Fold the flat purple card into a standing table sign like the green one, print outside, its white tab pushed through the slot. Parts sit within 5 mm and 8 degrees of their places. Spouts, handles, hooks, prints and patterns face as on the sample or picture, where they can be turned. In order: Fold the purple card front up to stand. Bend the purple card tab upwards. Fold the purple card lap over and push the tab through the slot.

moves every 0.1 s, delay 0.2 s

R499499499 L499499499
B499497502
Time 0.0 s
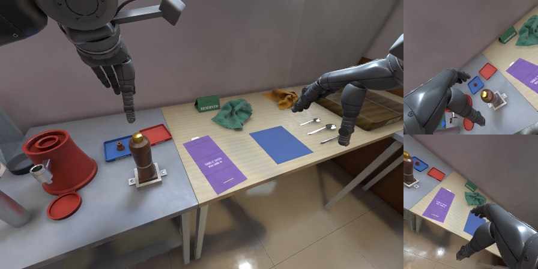C540 R564546320500600500467500595096t515488623i521606624m504606625r487607622l472604602e625513242 L464544329500600500533500406096t515512623i521394624m504394625r487393622l472396602e406518266

B496490507
B492481515
B488471523
B485462529
B482453535
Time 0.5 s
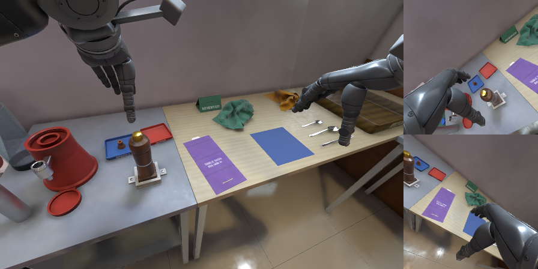C540 R564546320500600500467500595096t515488623i521606624m504606625r487607622l472604602e627513241 L464544329500600500533500405096t515512623i521394624m504394625r487393622l472396602e408517266

B480447540
B479443544
B478439546
B478437548
B478438547
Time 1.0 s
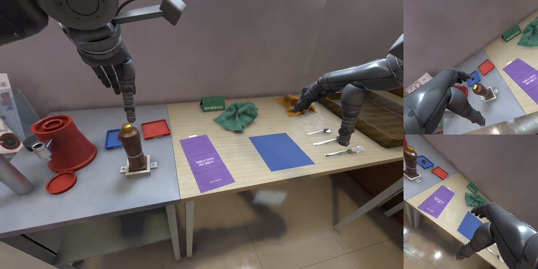C540 R564546320500600500467500595096t515488623i521606624m504606625r487607622l472604602e623513240 L464544329500600500533500406096t515512623i521394624m504394625r487393622l472396602e404518268

B478439546
B478443544
B480448540
B483454535
B486462529
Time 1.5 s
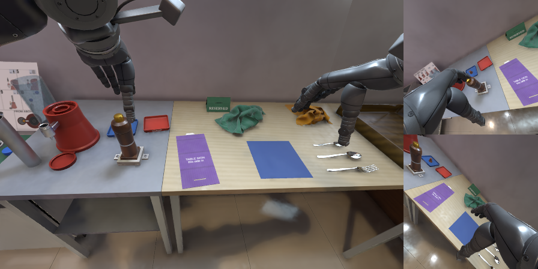C540 R564546320500600500467500595096t515488623i521606624m504606625r487607622l472604602e625513242 L463544329500600500533500406096t515512623i521394624m504394625r487393622l472396602e405518266

B489471523
B492481515
B496491507
hold
hold
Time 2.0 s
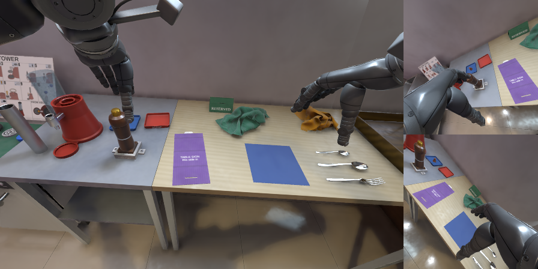C540 R563546320500600500467500595096t515488623i521606624m504606625r487607622l472604602e624513242 L463544329500600500533500406096t515512623i521394624m504394625r487393622l472396602e404518265

hold
hold
hold
hold
hold
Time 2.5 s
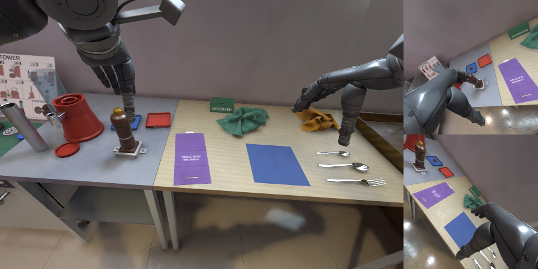C540 R564546320500600500467500595096t515488623i521606624m504606625r487607622l472604602e626513242 L464544329500600500533500405096t515512623i521394624m504394625r487393622l472396602e406517266

hold
hold
hold
hold
Rm500497500
Ri498500500m500480498r500487501l500497502
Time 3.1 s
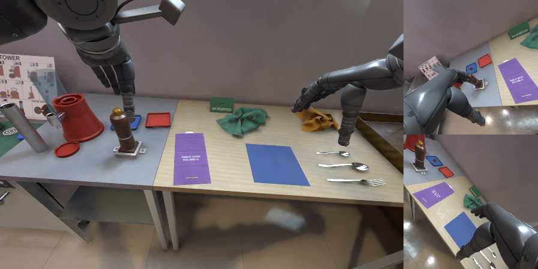C540 R564546320500600500467500595096t515488623i521606624m504606625r487607622l472604602e625513242 L464544329500600500533500406096t515512623i521394624m504394625r487393622l472396602e406518266

Ri496500500m501453483r500460494l502476507
Ri495500500m502445459r502439468l506444494
Rm502462454r503450451l507440465
Ri498500500m501485468r502476457l504463454
Rr501495479l501492468
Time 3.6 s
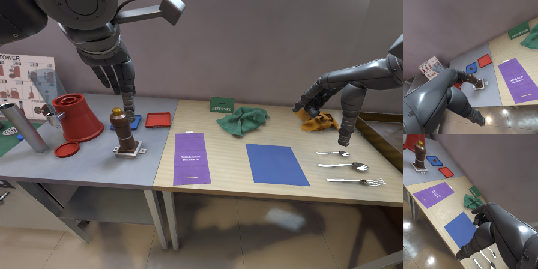C540 R564546320500600500467500595075t515488623i517605624m505550596r488551603l476560605e625513242 L464544329500600500533500406096t515512623i521394624m504394625r487393622l472396602e406518266

Rl500501486
Rr500501495l501501494
Lt509495502i500496498m500499500
Rr500500498 Lt540471500i502488494m500489498r500496499l500499499
Rr500500499 Lt558440485i504472483m500473493r498485494l497496497
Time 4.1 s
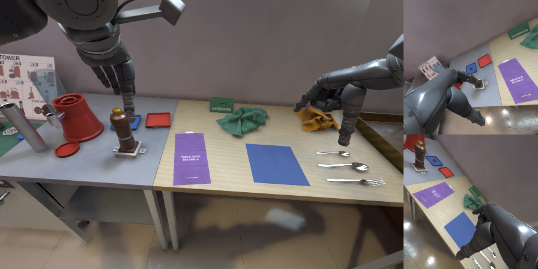C540 R564546320500600500467500595072t515488623i515605624m506543575r490540568l479539560e625513242 L464544329500600500533500406096t515512623i521394624m504394625r487393622l472396602e406518266

Lt547417465i505465474m500466486r497477489l493488491
Lt505414453i504472476m500472485r496474484l489483485
Lt482441465i502487487m500484489l491485485
Lt484474483m501491492l494490489
Lt489493497i501500500m501499499l498496494
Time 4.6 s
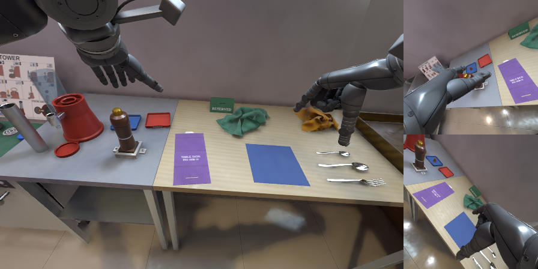C540 R564546320500600500467500595072t515488623i515606624m506543575r490540567l479539559e625513242 L464544329500600500533500406035t568406580i526360601m504353609r484364606l463382592e406518266

Lt494504507i502504504m500534517r500514509l499500500
Lt490511514i503515512m500589509r503561516l504532518
Lt484517516i502524516m501602464r506595485l513573507
Lt480518513m501567439r506579445l516579471
Lt483509504i501509504m501520452l510549453
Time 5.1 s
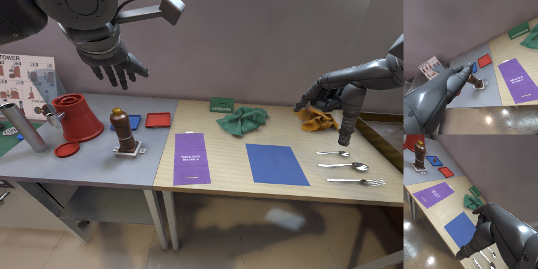C540 R564546320500600500467500595072t515488623i515606624m506543575r490540567l479539559e625513242 L464544329500600500533500406000t550410590i529378616m505440613r487426618l468415605e406518266

Lt491506502i501502500r501506471l505511464
Lt496502499i500501500m500500495r501500493l503499485
Rt500501500i500499500 Lt499503500i500499499m500500498r500499495
R500515502500501500500t500506502i500494502 L500508502500502497500l501500497
R501536506500502500500t500511501i500489501 L502519506500505492500r500500498
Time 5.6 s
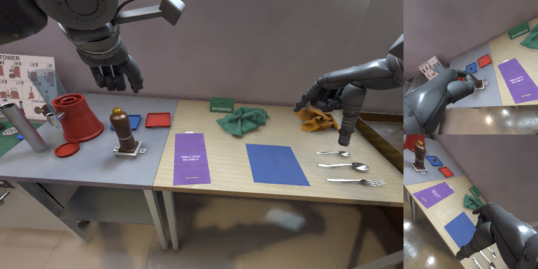C540 R564546320500600500467500595072t515488623i515605624m506543575r490540567l479539559e625513242 L464544329500600500533500406000t533420595i528393624m505460564r490464562l478463556e406518266

R501553509500502500500t500515501i500485501 L503529510500507489500r500500499
R501556510500503500500i500488500 L504531511500507488500
R500556510500503500500t500510500i500489500 L504531511500507488500
R500555509500503500500t500512500i500488500 L505530510500507488500
R491553511501503500500t500512500i500489500 L504531510499507488500
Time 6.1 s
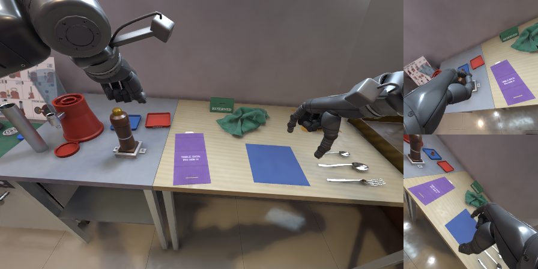C540 R565567324500600499471500596047t515504625i515588626m506543575r490540567l479539559e628518246 L466556333514599499524496403000t533422595i528393624m505460564r490463559l478463554e400530267

R479547513501504499500t500510500i500494500 L504531510499507489500e491528500
R472533512t500507500i500495500 L503526509500506490500e492524499
R472519509500503500500t500502500e500534545 L502520507500505492500e494518499
R476507506501503500500t500502500e495522535 L502514504500503494500
R478504504501503500500t500503499i500495499m500501499r500500499e489499529 L501511503501503495500
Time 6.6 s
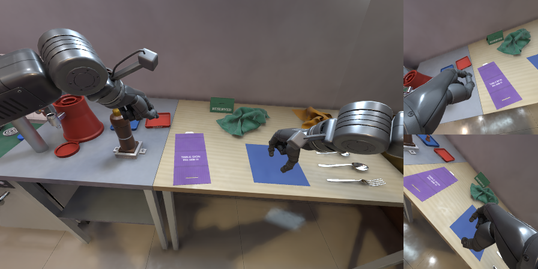C540 R556590330500600499476501597025t515519625i516575626m506543575r490540567l479539559e629529265 L469571338533594495510491401000t533422595i528393624m505460564r490463559l478463554e396542267

R476505505501502500500t500501500i499499500m500501500e479473527 L502513503501503495500
R467507508500502500500e462452535 L502519506500504493500
R455510511500503500500 L503526508499506491500
R447513513500504500500 L503531510499507489500
R444514514500504500500 L504533510500507489500
